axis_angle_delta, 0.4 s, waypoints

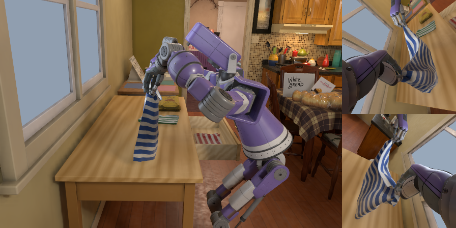R 462 -174 1170, 25 0 -97, 40 91 11, 0, tips 17 42 123, 21 57 125, 4 57 125, -13 52 122. L 459 166 1170, 26 1 -97, -42 90 -11, 0, tips 16 -43 122, 21 -58 125, 4 -58 124, -13 -55 122. Base. Camera 387 1363 1450, -1 -95 -30, -100 0 2

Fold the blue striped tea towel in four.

right position: 0.0 0.0 0.0; thumb: 0.0 1.1 -0.4; index: 0.0 -0.8 -0.3; middle: 0.0 -0.4 -0.2; ring: 0.0 0.0 0.0
left position: 0.0 0.0 0.0; gripper: 0.0; thumb: 0.1 -1.0 -0.4; index: 0.0 0.7 -0.3; middle: 0.0 0.2 -0.1; ring: 0.0 0.0 0.0
base: 0.0 0.0 0.0
